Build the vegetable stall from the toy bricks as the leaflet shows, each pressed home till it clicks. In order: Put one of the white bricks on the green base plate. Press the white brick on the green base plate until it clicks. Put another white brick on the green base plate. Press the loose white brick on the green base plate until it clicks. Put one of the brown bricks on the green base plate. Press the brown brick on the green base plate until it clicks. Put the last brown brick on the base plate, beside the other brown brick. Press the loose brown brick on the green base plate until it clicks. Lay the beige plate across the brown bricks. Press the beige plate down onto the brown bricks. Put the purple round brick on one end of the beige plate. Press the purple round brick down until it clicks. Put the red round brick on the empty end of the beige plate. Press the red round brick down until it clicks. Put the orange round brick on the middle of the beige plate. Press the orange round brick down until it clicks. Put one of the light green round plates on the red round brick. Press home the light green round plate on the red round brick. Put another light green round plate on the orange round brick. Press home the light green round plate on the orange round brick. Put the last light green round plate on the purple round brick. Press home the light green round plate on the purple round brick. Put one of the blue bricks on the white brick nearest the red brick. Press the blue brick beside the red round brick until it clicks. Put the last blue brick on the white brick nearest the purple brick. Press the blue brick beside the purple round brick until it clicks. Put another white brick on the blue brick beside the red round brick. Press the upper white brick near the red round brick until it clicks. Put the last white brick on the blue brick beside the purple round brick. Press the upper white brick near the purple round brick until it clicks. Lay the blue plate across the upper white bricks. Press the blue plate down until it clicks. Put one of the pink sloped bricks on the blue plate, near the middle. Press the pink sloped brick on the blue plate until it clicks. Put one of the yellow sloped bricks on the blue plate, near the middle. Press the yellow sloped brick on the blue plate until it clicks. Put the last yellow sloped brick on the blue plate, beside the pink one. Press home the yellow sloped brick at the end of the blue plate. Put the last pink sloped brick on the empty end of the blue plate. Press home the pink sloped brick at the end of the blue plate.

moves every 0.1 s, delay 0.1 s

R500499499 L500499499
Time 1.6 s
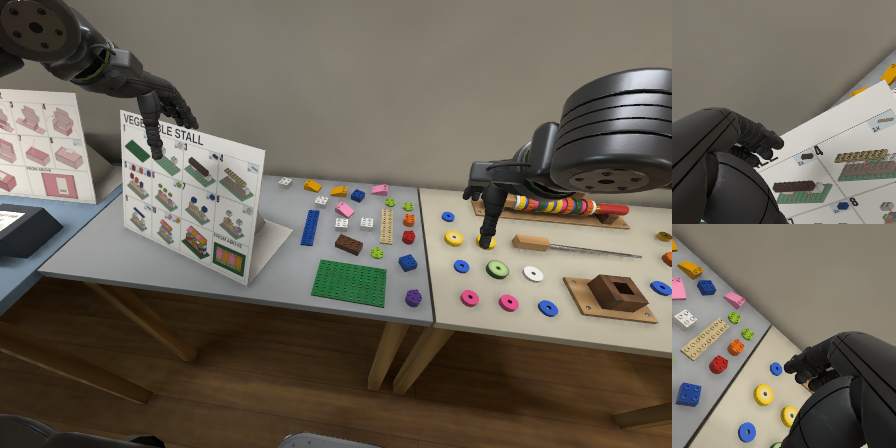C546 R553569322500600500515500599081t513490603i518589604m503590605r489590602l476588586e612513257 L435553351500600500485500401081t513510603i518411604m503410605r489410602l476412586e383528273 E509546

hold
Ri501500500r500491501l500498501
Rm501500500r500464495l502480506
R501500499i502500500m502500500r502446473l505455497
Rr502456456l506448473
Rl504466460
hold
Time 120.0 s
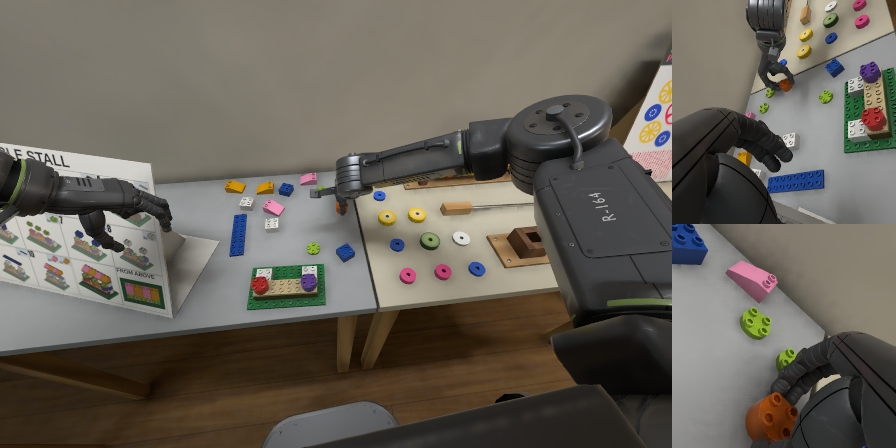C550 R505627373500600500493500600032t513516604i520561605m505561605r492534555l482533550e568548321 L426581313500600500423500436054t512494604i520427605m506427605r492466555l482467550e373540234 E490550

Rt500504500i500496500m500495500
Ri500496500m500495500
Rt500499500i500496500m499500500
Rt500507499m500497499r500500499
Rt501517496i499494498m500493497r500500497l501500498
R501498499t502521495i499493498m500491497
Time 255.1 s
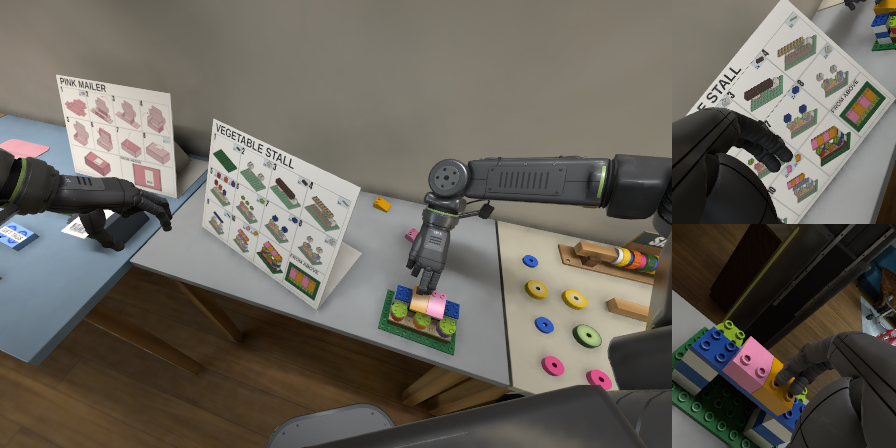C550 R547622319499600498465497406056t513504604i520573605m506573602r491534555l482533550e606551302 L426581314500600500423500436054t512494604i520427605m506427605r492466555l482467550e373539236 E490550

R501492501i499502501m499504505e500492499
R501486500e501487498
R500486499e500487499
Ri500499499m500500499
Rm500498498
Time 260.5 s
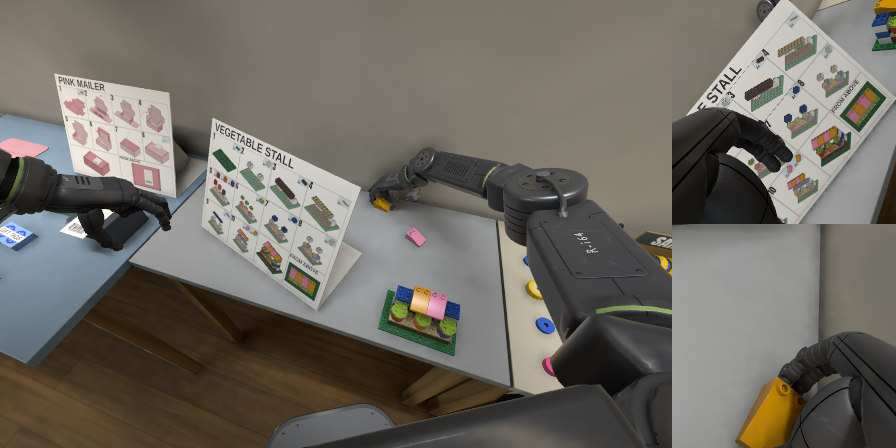C550 R536645392499600501415499552044t513509605i520565605m505566605r491534551l482533546e575570317 L426580313500600500423500436054t512494604i520427605m506427605r492466555l482467550e373539235 E490550

R501499499
R500489499r500501498l501501498
R500476499
R500457499
R500443498e518463499
R500432497e517455499
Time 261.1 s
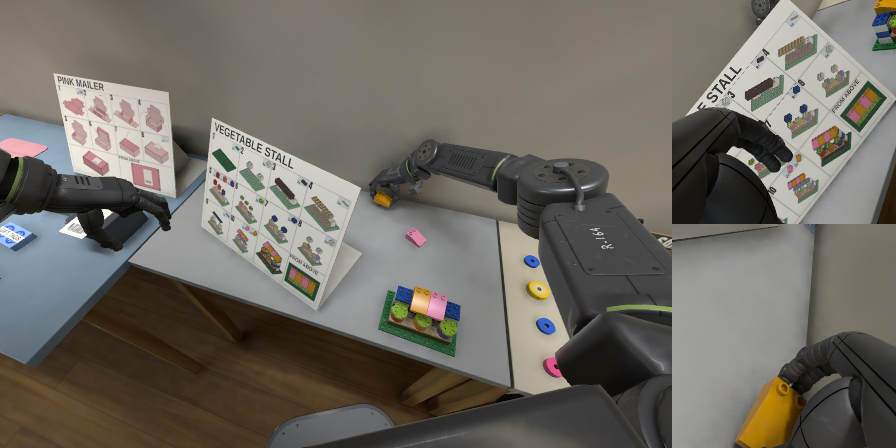C550 R536634392499600501415498552044t512510605i520566606m505566605r492535549l482534544e580563316 L426580313500600500423500436054t512494604i520427605m506427605r492466555l482467550e373539234 E490550

R499425498500499500500t501509499i499495499m500496499r500501499l500501500e513453497
R498422498e511456496
R497420498e507456495
R495420497500499500500
R493420497
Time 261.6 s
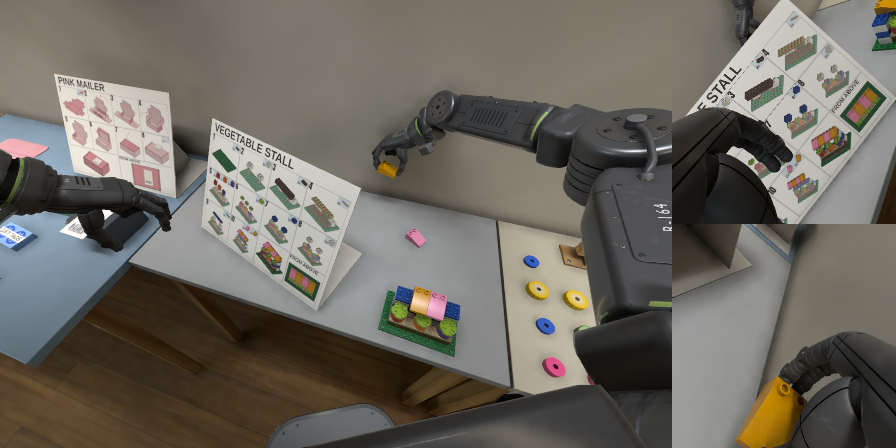C550 R535605392499600501414498551044t513510605i520566605m505566605r492536549l482535544e585545315 L426581313500600500423500436054t512494604i520427605m506427605r492466555l482467550e373539234 E490550

R491420497499498500500
R488420497e487465499
R483422496499497499500e481466500
R476425495500496499500e475468502
R462438493500493499500e466473505
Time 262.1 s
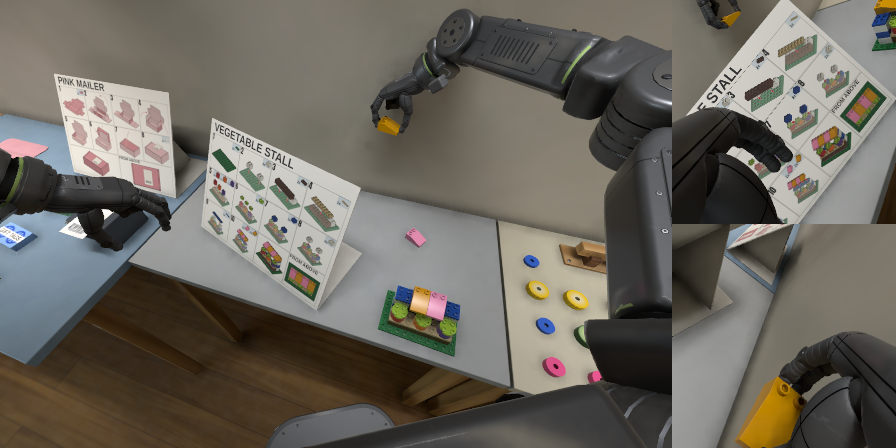C550 R530577391499600501413499549044t513510605i520566605m505566605r492536549l482535544e583534314 L426580313500600500423500436054t512494604i520427605m506427605r492466555l482467550e373539234 E490550

R449453492499491499500
R442474491499490499500
R442491491500490500500
R453504492500492500500
R467511494500494500500
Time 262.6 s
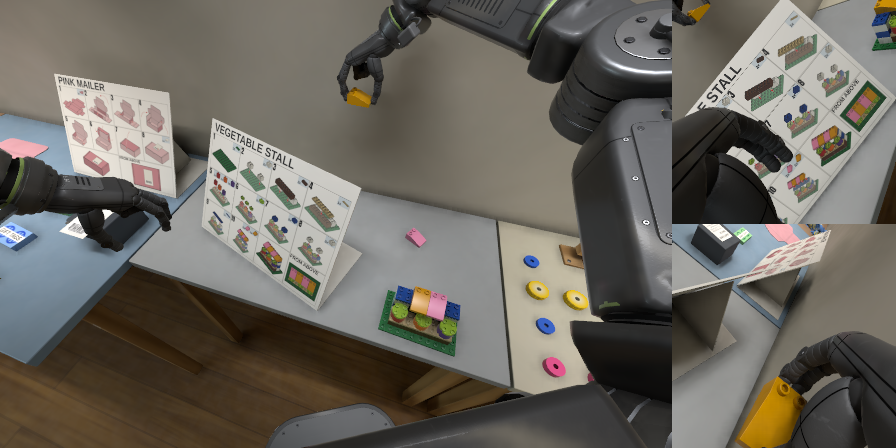C550 R509563388501600500407501537044t513510605i520566605m505566605r492536549l482535544e567527317 L426581313500600500423500436054t512494604i520427605m506427605r492466555l482467550e373539234 E490550

R482510496
hold
R497502498
hold
hold
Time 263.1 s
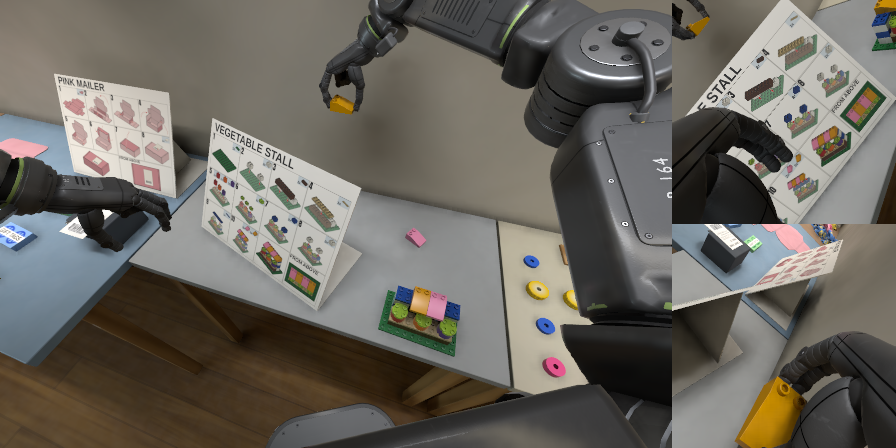C550 R504566388501600500406501535044t513510605i520566605m505566605r492536549l482535544e564528318 L426581313500600500423500436054t512494604i520427605m506427605r492466555l482467550e373539234 E490550

hold
hold
hold
R502500499
hold
R502500498
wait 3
B499500500
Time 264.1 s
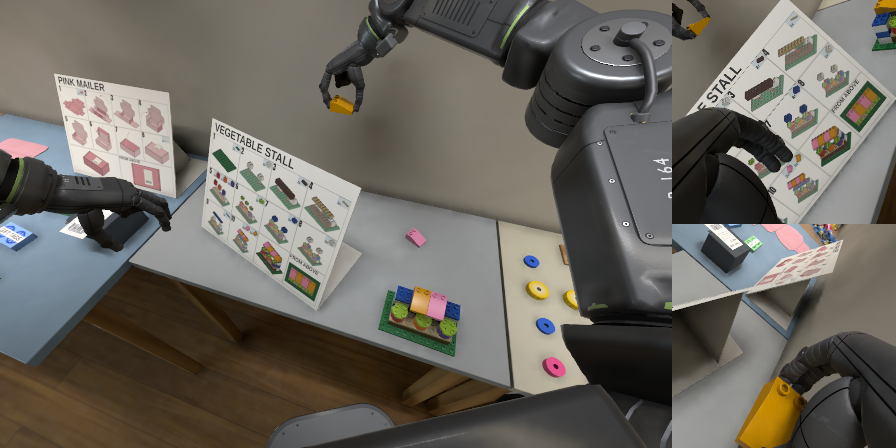C550 R504566387501600500406501535044t513510605i520566605m505566605r492536549l482535544e564528318 L426581313500600500423500436054t512494604i520427605m506427605r492466555l482467550e373539234 E490550

B492504500
B481510500
B475514500
B479511500
B490504498
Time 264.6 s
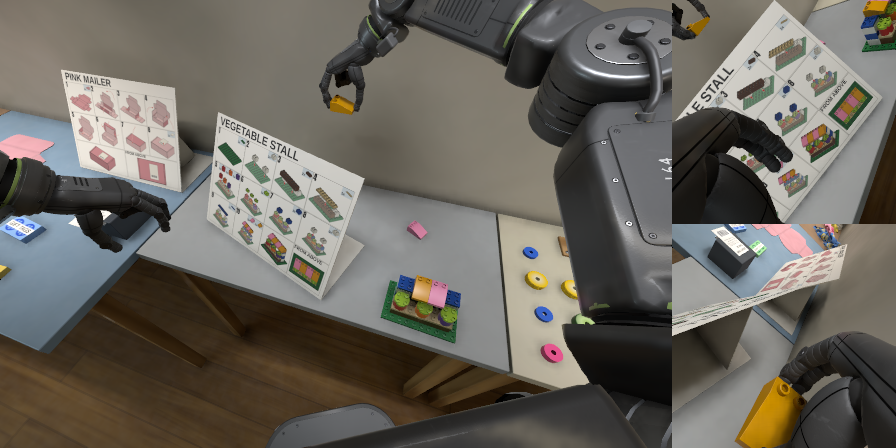C550 R504566387500600500406500535044t513510605i520566605m505566605r492536549l482535544e565528319 L426580313500600500423500436054t512494604i520427605m506427605r492466555l482467550e373540235 E490550

B497496489
R505506509499500501500 B498489474
B496483457
B493478444
B491474436
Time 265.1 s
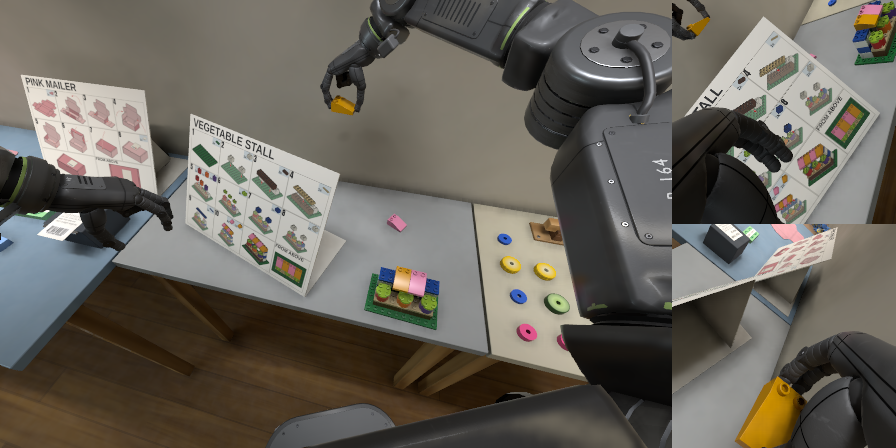C550 R505566387500600499406501535044t513510605i520566605m505566605r492536549l482535544e565528317 L427581313500600500423500436054t512494604i520427605m506427605r492466555l482467550e373539233 E490550

B489472431
B490472431
B491475435
B492478444
R499499498 B494483456
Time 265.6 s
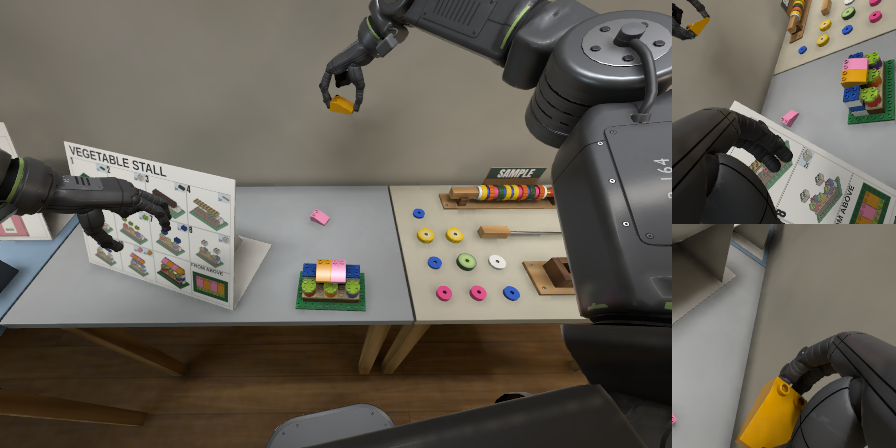C550 R504566387500600500406500535044t513510605i520566605m505566605r492536549l482535544e560528319 L426580313500600500423500436054t512494604i520427605m506427605r492466555l482467550e370539231 E490550

B496489472
B499495488
B506499498
B516500501
B520499501
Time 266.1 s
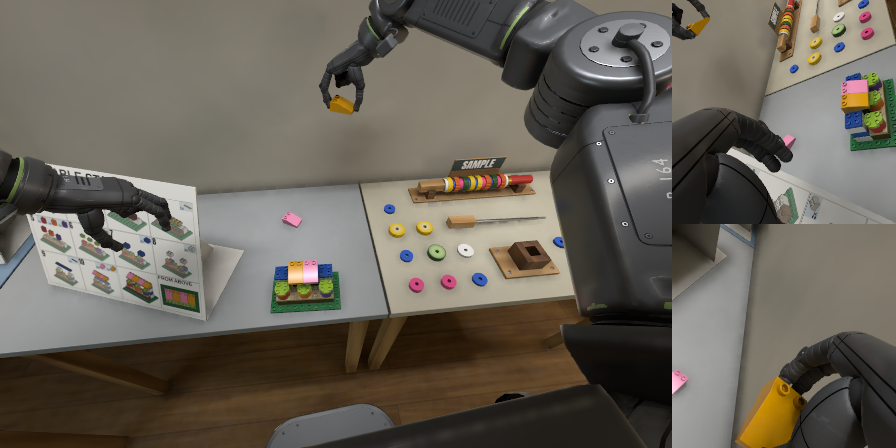C550 R504566388500600500406500535044t513510605i520566605m505566605r492536549l482535544e564529320 L426580314500600500423500436054t512494604i520427605m506427605r492466555l482467550e373539236 E490550

B515499500
hold
hold
hold
hold
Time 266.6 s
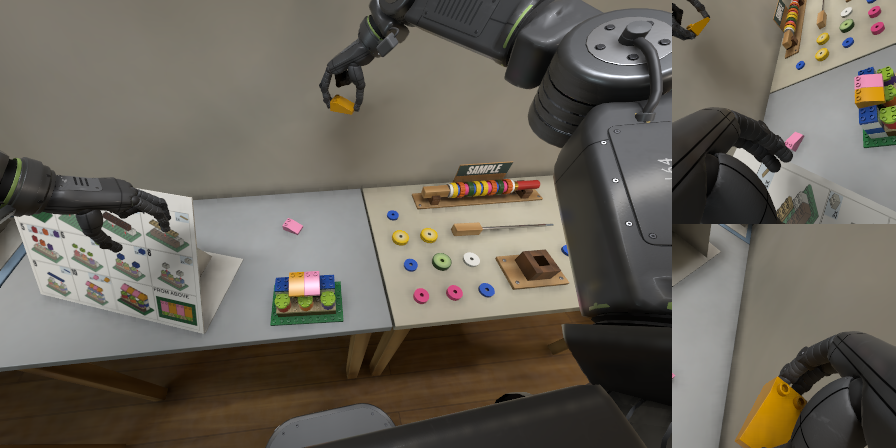C550 R504566387500600500406500535044t513510605i520566605m505566605r492536549l482535544e564528317 L426580313500600500423500436054t512494604i520427605m506427605r492466555l482467550e372540234 E490550

hold
hold
hold
hold
hold
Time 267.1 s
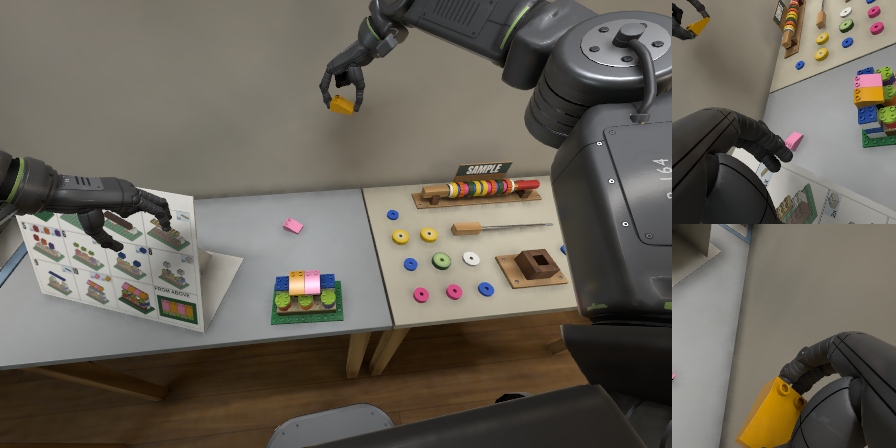C550 R504566387500600500406500535044t513510605i520566605m505566605r492536549l482535544e564529317 L426581313500600500423500436054t512494604i520427605m506427605r492466555l482467550e373539234 E490550

hold
hold
R500506490500505500500
R499513479500510500500
R498521465500517500500
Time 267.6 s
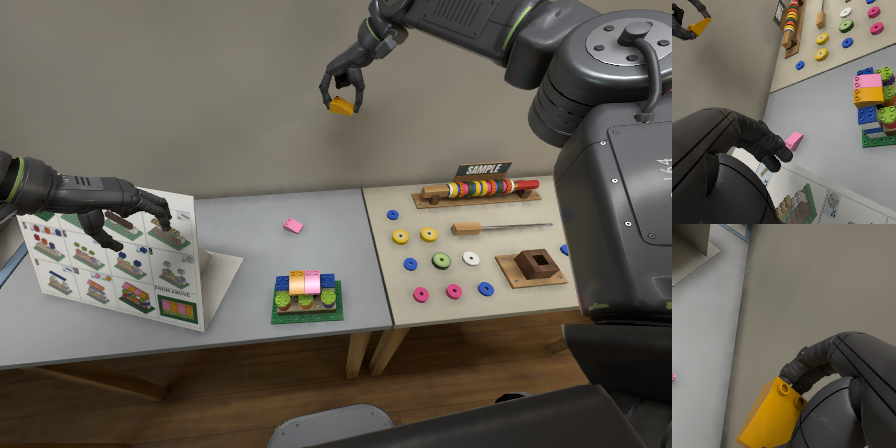C550 R504568385501600500408501538044t513510605i520566605m505566605r492536549l482535544e567527317 L426581313500600500423500436054t512494604i520427605m506427605r492466555l482467550e373539234 E490550

R497528454500521500500e534475480
R496535445500525500500e528470477
R495539439500528501500e519469478
R494542435499530501500e511474482
R493542433499530502500e505484489
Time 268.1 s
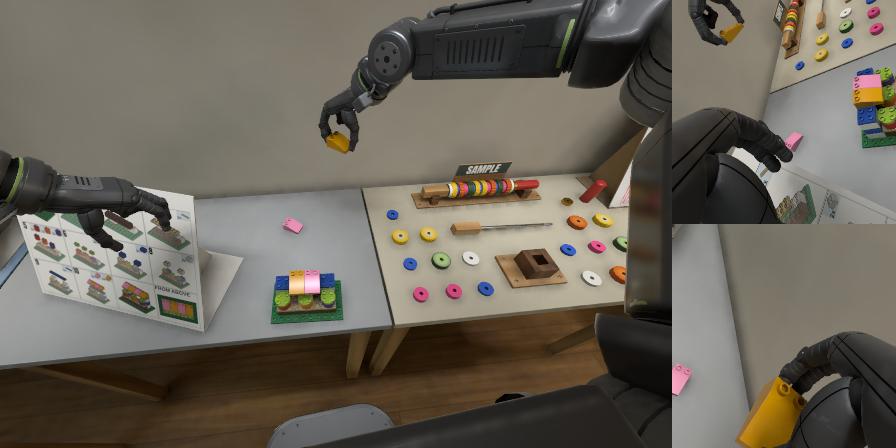C550 R502581366502600501426501567044t513510605i520566605m505566605r492536549l482535544e578517309 L426580313500600500423500436054t512494604i520427605m506427605r492466555l482467550e373539234 E490550

R493542433499530502500e502502500
R493541434500530502500e498513508
R493541436500531501500e489519515
R493540437501531502500e476517518
R493540438501531502500e463518520
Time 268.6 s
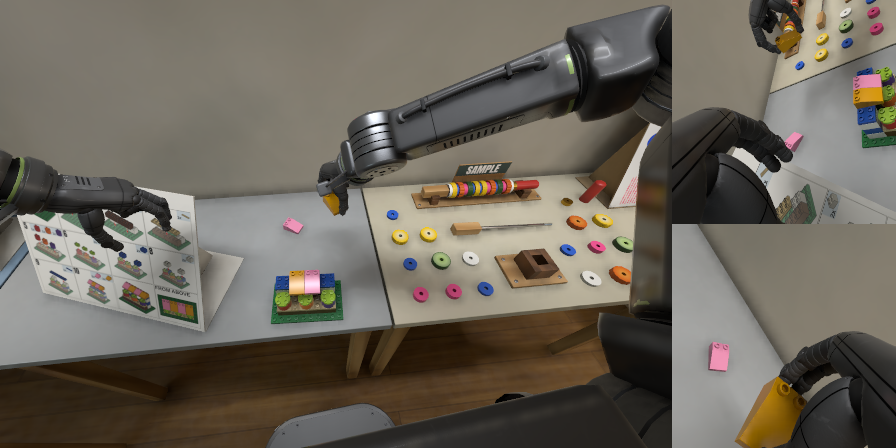C550 R499598341501600499459501591044t513510605i520566605m505566605r492536549l482535544e576519311 L426581313500600500423500436054t512494604i520427605m506427605r492466555l482467550e373539234 E490550

R493542440501530502500e450516520
R494542446501527501500m500497500e442516518
R495542455500522501500e439513514
R497537469500515500500e451514510
R499530481500509500500e466515507
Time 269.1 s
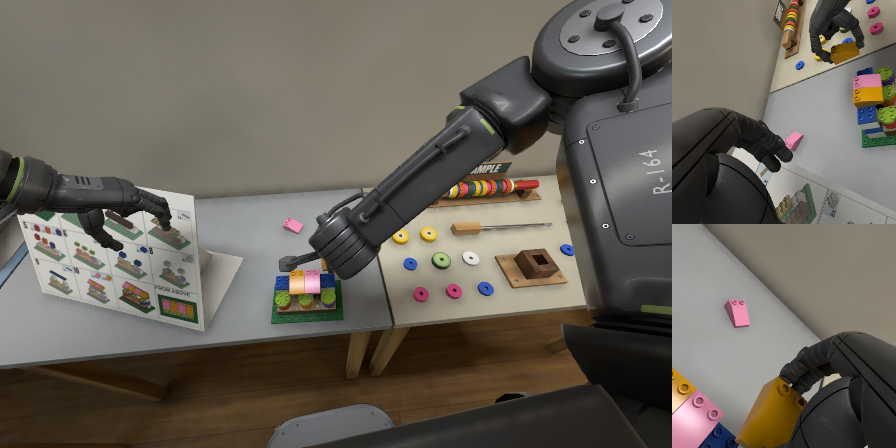C550 R497615321500600500492500600044t513510604i520566605m505566605r492536549l482535544e556525318 L426581313500600500423500436054t512494604i520427605m506427605r492466555l482467550e373539235 E490550

R501520491e482512505
hold
R501504498
hold
hold
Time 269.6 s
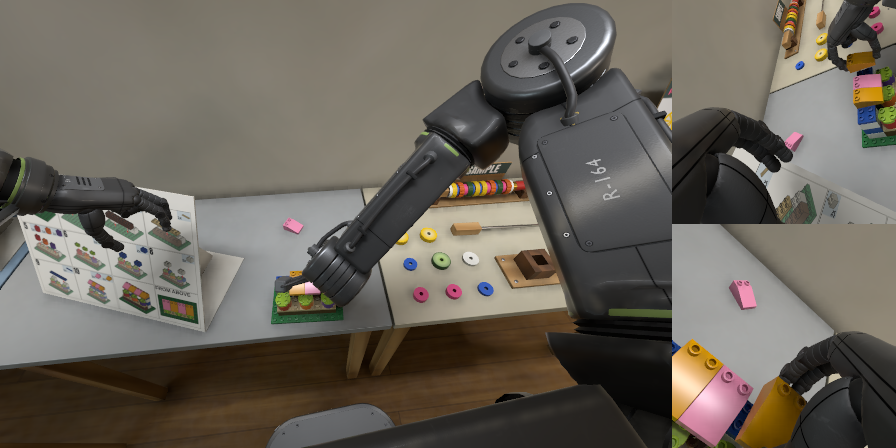C550 R497620319500600500496500600044t513510604i520566605m505566605r492536549l482535544e551528319 L426581313500600500423500436054t512494604i520427605m506427605r492466555l482467550e373539235 E490550

hold
R501505499
R501510499500500499500
R500515499
R499516499
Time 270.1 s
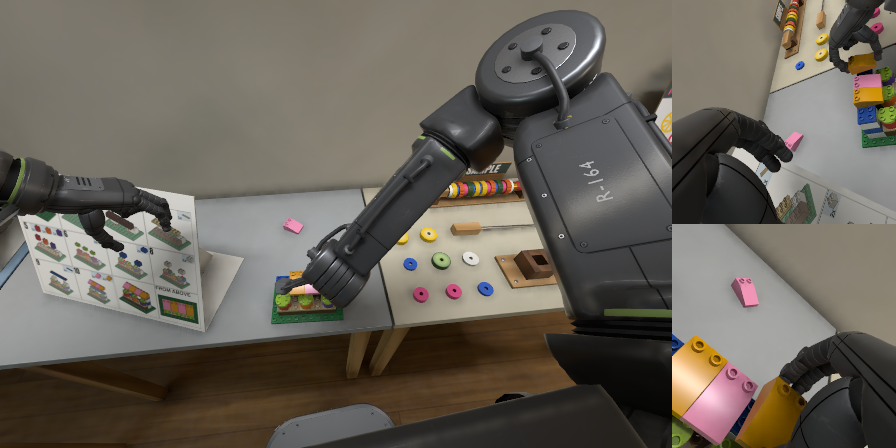C550 R497622319501600500496500600044t513510604i520566605m505566605r492536549l482535544e551529319 L426581313500600500423500436054t512494604i520427605m506427605r492466555l482467550e373539235 E490550

R499513499
R500508499
R501505499
R501504499
R501504499
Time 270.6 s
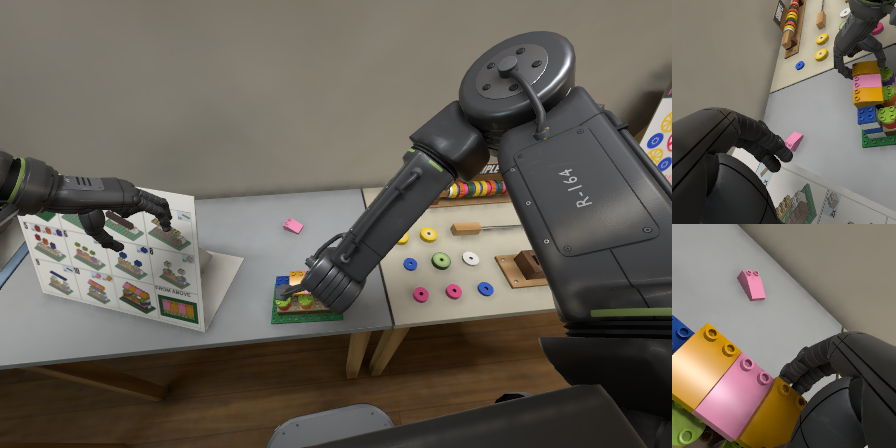C550 R496626319501600500496500600044t513510604i520566605m505566605r492536549l482535544e548534320 L426581313500600500423500436054t512494604i520427605m506427605r492466555l482467550e373539235 E490550

R501504499
hold
hold
hold
hold
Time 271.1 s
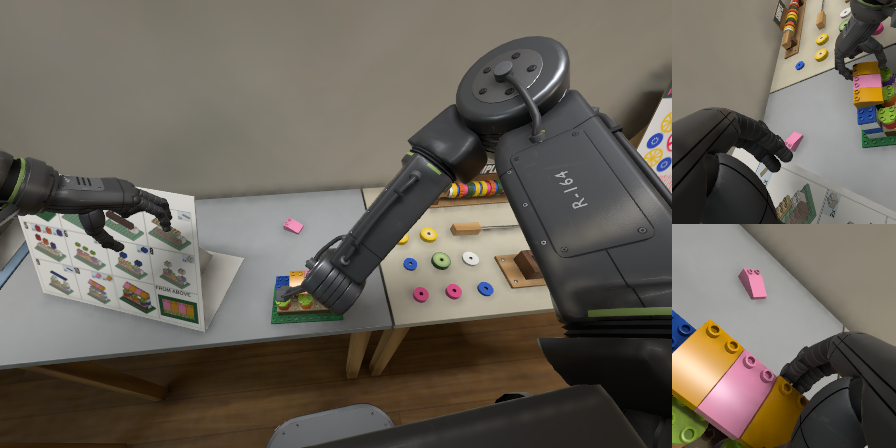C550 R496627319501600500496500600044t513510604i520566605m505566605r492536549l482535544e548534321 L426581313500600500423500436054t512494604i520427605m506427605r492466555l482467550e373539235 E490550

Rt500505500i500498500m500498500
R501500499t500501500i500500501m500499500
Rt500499500i500501500m500501500
R501498499t500498500i500501500m500502500
R501492499t500498500i500502499m500503500e501492498
R501484499t500497500i500503500m500503500e503486496
R501477498t500496500i500506500m500506500r500499502l500499502e504481494
R501474495t500497500r500499504l500498503
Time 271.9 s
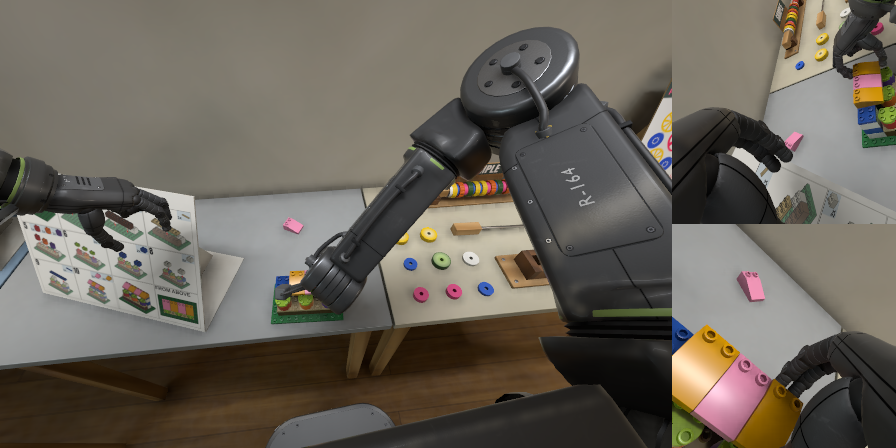C550 R496623318501600500496500600052t512506604i520570605m505571606r492535549l482535544e549531320 L426581313500600500423500436054t512494604i520427605m506427605r492466555l482467550e373539234 E490550

R502480489l500499502
R502488483r500500503l500500501
R502499483i500501500l500500501
R501505487500500501500r500500502
R501509492l500500501
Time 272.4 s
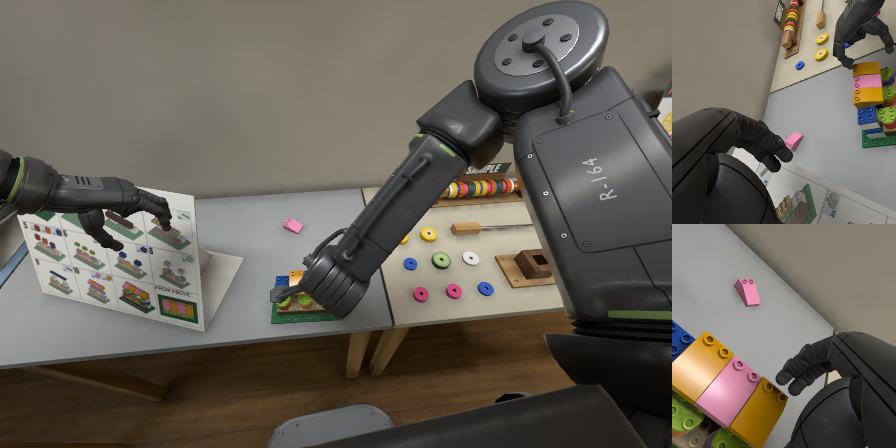C550 R497619314501600500496500600057t512504604i520574605m505574605r492535553l482533547e548528319 L426581313500600500423500436054t512494604i520427605m506427605r492466555l482467550e373539235 E490550

R501511496l500500501
R501512498r500500501l500500501
R501512499l500500501
R501514498m501498500r500499501l500500501e493509502
R501516499m501498501
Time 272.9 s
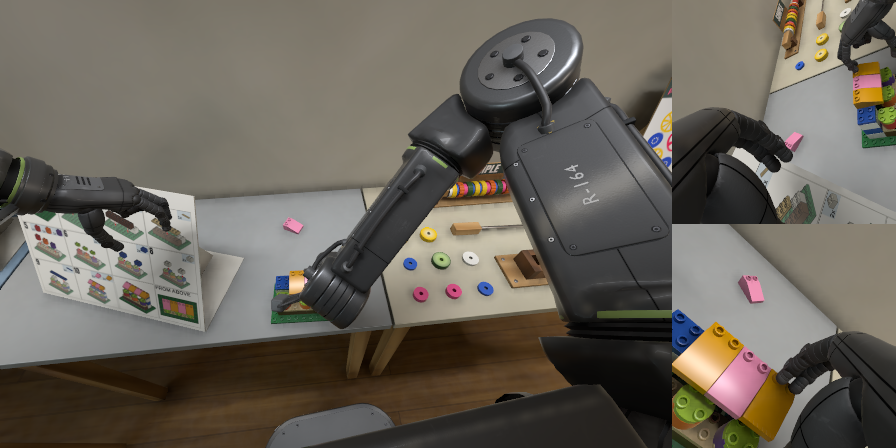C550 R496622313500600502496498600058t512504604i520574605m505575604r492534555l482533549e547531320 L426581314500600500423500436054t512494604i520427605m506427605r492466555l482467550e373539235 E490550

R501516500l501500501
R501514500l501499501
R501508500l500500501
R501500500m502498502l500500501
R501492500i501500501
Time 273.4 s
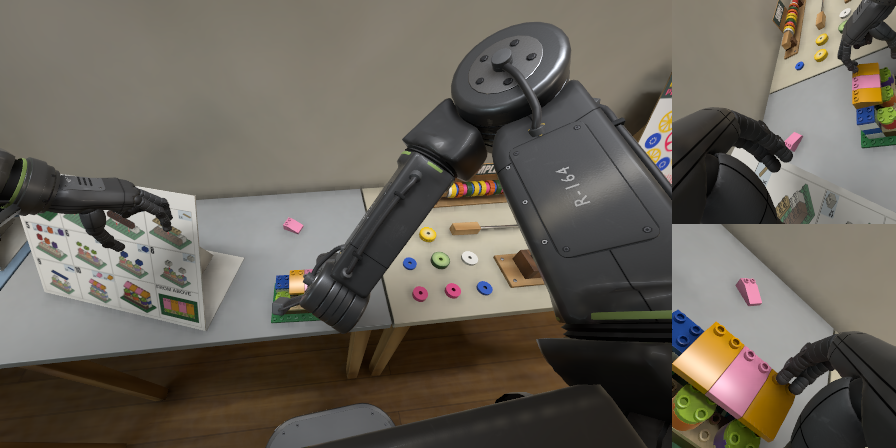C550 R496622314500600504496496600058t512504604i520574605m505575604r492534555l482533550e545532321 L426581314500600500423500436054t512494604i520427605m506427605r492466555l482467550e373539236 E490550

R501485499m502498502
R501485499
Rm499500500
Ri499500500m499501499
hold
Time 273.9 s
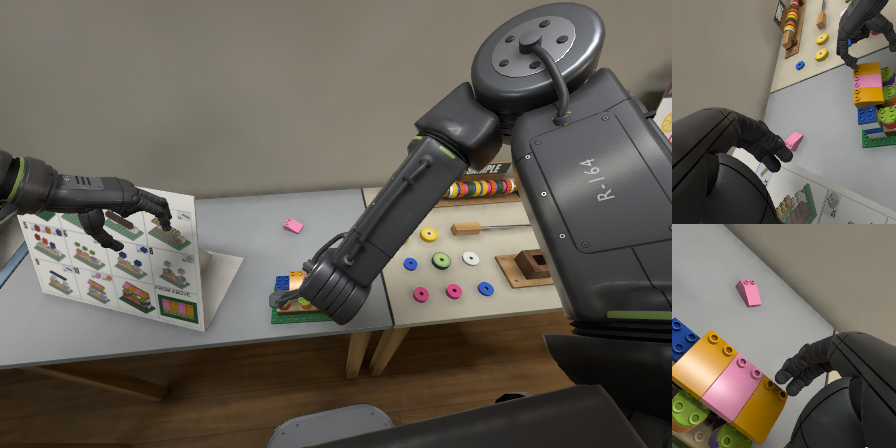C550 R496618313500600500496500600057t512504604i521574606m506573606r492534555l482533550e548528319 L426581313500600500423500436054t512494604i520427605m506427605r492466555l482467550e373539235 E490550

hold
hold
hold
R499490504500497501500t500495500i500506500m500506500e505489496
R495482513500492501500t500492500i500508500m500508500e509477491
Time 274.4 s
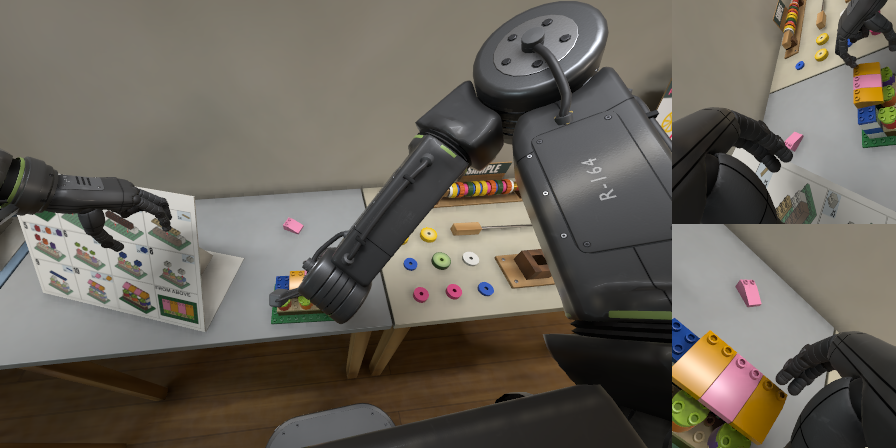C550 R496618313501600500496500600058t512504604i520574606m506574605r492534555l482533550e549528319 L426581313500600500423500436054t512494604i520427605m506427605r492466555l482467550e373539235 E490550

R488479529500484501500t500493500e517474490
R481482544500475500500e523483492
R474488558500467500500e529500499
R471493568500462500500e530517505
R470496573501460501500e525528509
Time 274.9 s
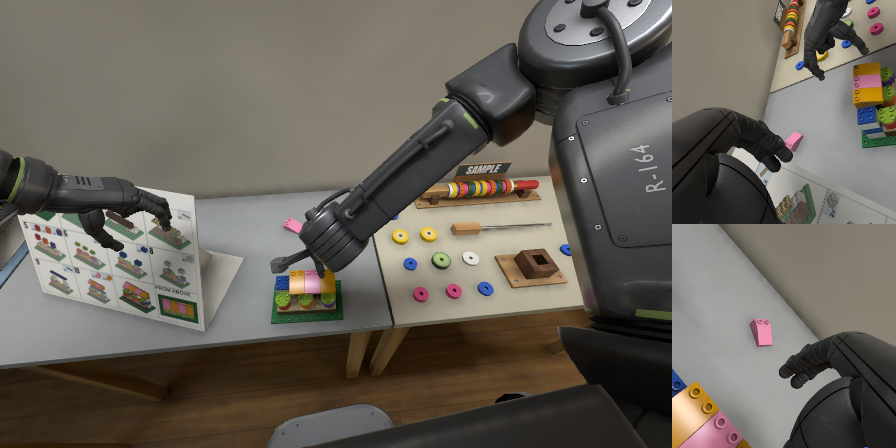C550 R488612330501600499463502593073t512496604i520582606m506582605r492534555l482533550e557522317 L426581313500600500423500436054t512494604i520427605m506427605r492466555l482467550e373539235 E490550

R470499575501459501500e515532510
R470501573501460502500e502535511
R471504570501461502500e489539512
R472515565502465503500e482552513
R474530560502468503500e475569512
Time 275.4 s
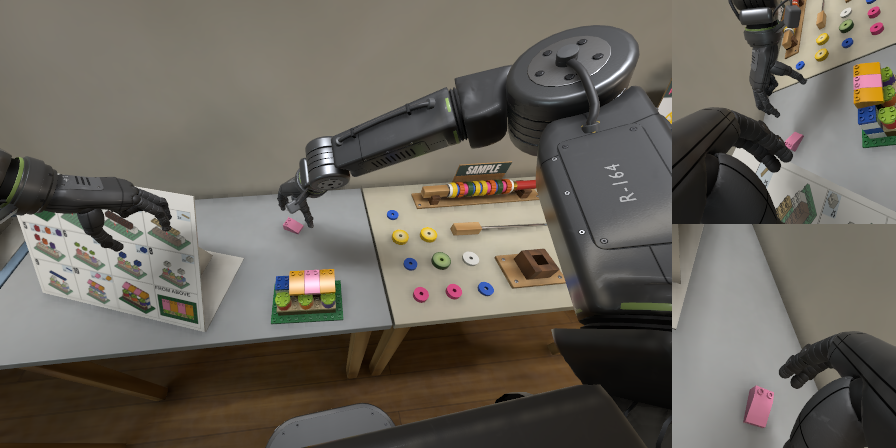C550 R476613357502600498421503561073t512496604i520582606m506582605r492534555l482533550e558536321 L426581313500600500423500436054t512494604i520427605m506427605r492466555l482467550e373539234 E490550

R481546547502475503500e473575508
R488556531501483503500
R494554515501490502500
R498545505
R500531500
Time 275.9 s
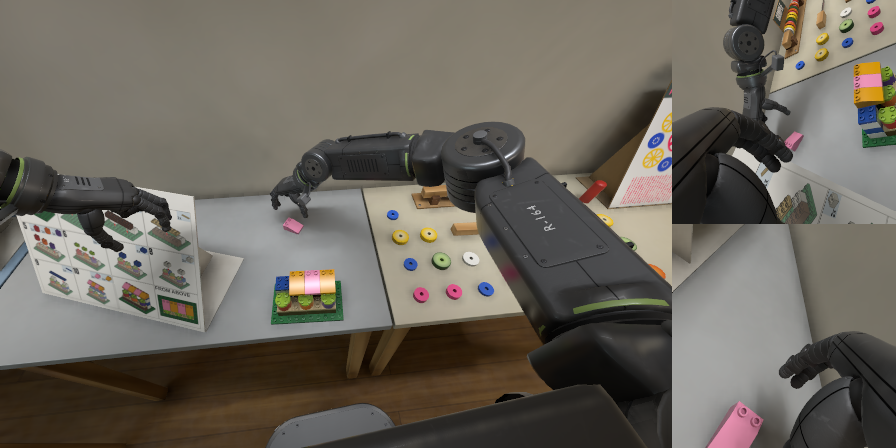C550 R471630370500600499409501541073t512496604i520582606m506582605r492534555l482533550e550557322 L426581313500600500423500436054t512494604i520427605m506427605r492466555l482467550e373539234 E490550

hold
R501508499
hold
hold
hold
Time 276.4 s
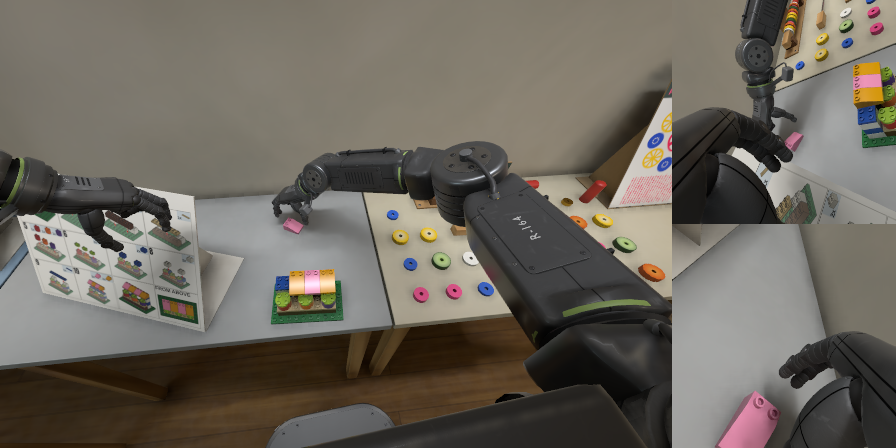C550 R471636370500600500408500540073t512496604i520582606m506582605r492534555l482533550e548564322 L426581313500600500423500436054t512494604i520427605m506427605r492466555l482467550e373539234 E490550

R501507499501500501500t500501500m500499500
R501515499501500502500t500505500i500496500m500495500
R501521499
R501523499t500505500i500496500m500495500
R501519499t500505500i500496500m500495500
R501514499t500505500i500496500m500495500
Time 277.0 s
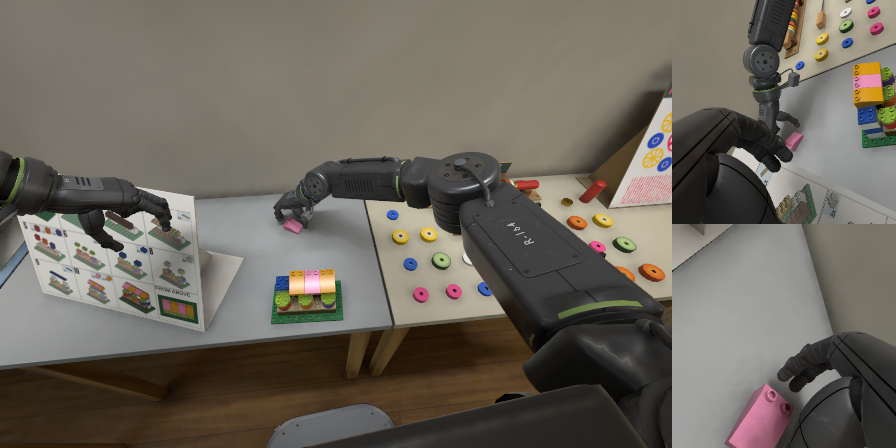C550 R471641370499600500408499540064t513501605i520578606m506577605r492534555l482533550e547568321 L426581313500600500423500436054t512494604i520427605m506427605r492466555l482467550e373539234 E490550

R501509498t500505500i500496500m500495500
Rt500505500i500496500m500495500
Rt500505500i500496500m500495500
Ri500496500m500495500
R500501499500500501500t501505500i500496500m500495500
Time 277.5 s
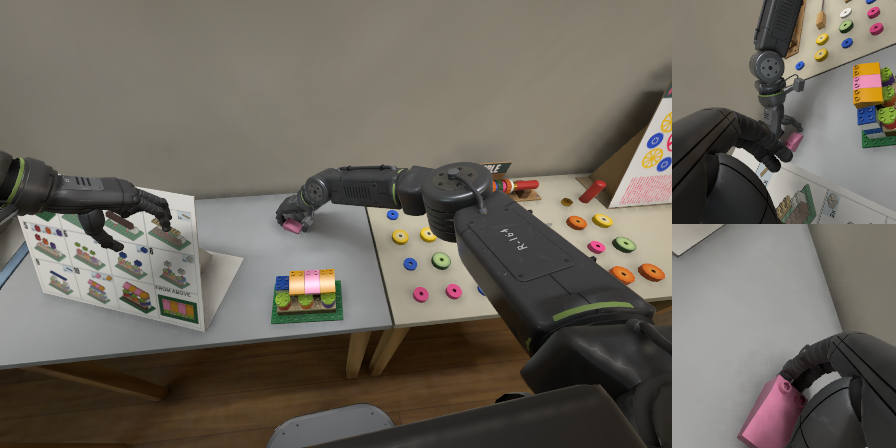C550 R471645371499600501408499540052t512506604i520571606m506569605r492534555l482533550e546571321 L426581313500600500423500436054t512494604i520427605m506427605r492466555l482467550e373539235 E490550

Ri500496500m500495500
Ri500496500m500495500
R501501499t500506500i500495500m500495500
Rt500501500i500495500m500501500
Ri500494500m500501500
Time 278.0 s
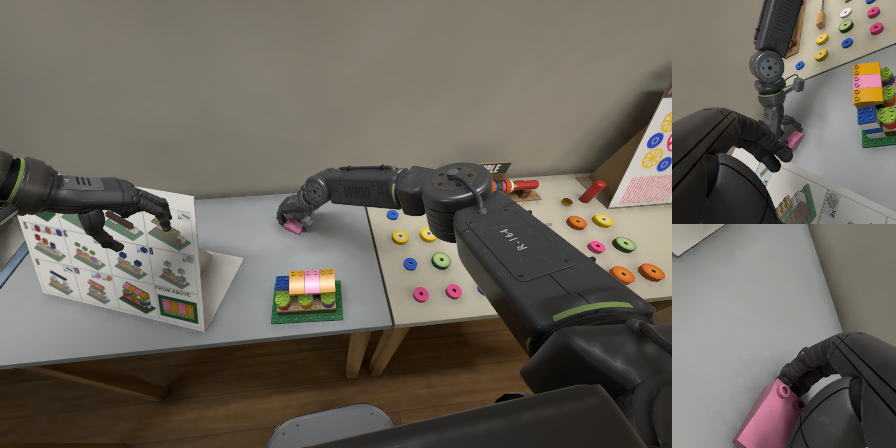C550 R470645371498600500408498540046t512506604i520565606m506564606r492534555l482533550e546571320 L426581313500600500423500436054t512494604i520427605m506427605r492466555l482467550e373539235 E490550

Rt500502500i500499499m500499499
Rt501507500i500498499m500496499r500500499l500500499
Rt501510500i500497499m500495499r500500497l500500498
hold
R501499499l501500498
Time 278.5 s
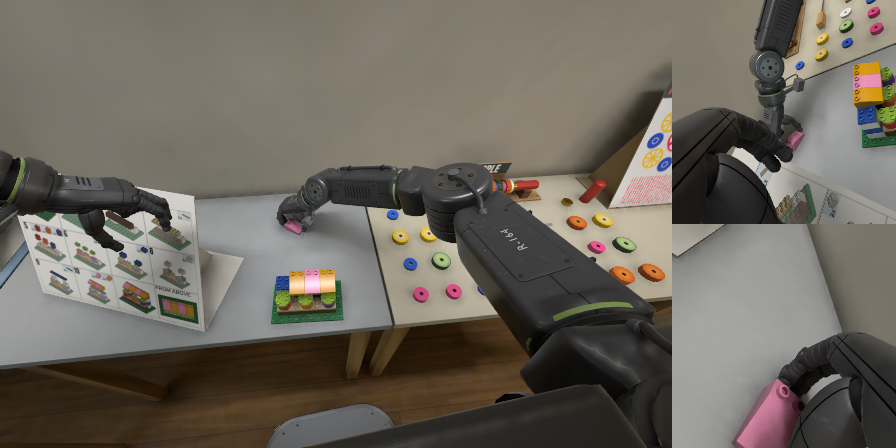C550 R471645371498600500409498540044t512506604i520563605m506563605r492534554l482533549e546571320 L426581313500600500423500436054t512494604i520427605m506427605r492466555l482467550e373539235 E490550

R501489499r500500498l501500498
R501475498r500500498e506480505
R501457496500501500500r500500498l500500498
R501443493500503500500
R501434484500509499500r500501498l500500498
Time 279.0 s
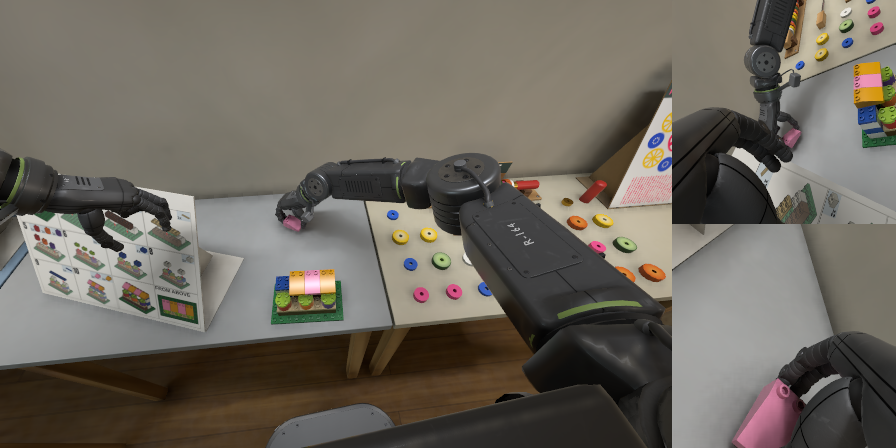C550 R471637370498600501409498541044t513507604i520564605m506563605r492533551l482533546e550562322 L426581313500600500423500436054t512494604i520427605m506427605r492466555l482467550e373539234 E490550

R501433474499514499500
R503444461499522498500
R503457451498527499500e504438493
R504472441499534499500r499501499l500501499e501454492
R503484432499539500500e495473494
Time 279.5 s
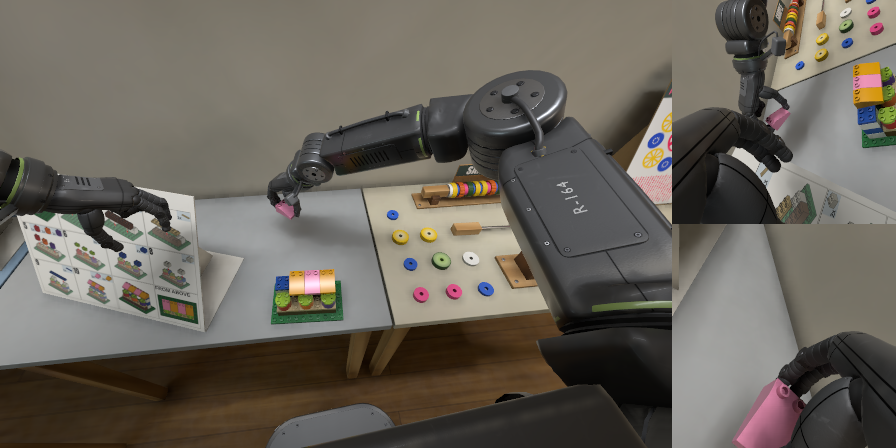C550 R471615358500600500421500561044t513507604i520564605m506563605r492534549l482533545e553536321 L426581313500600500423500436054t512494604i520427605m506427605r492466555l482467550e373539234 E490550

R502492426500544501500e486488497
R502497422501546501500e474500499
R502501425502545501500e462506499
R502507430502541500500e451503496
R502513445501532500500e449498492
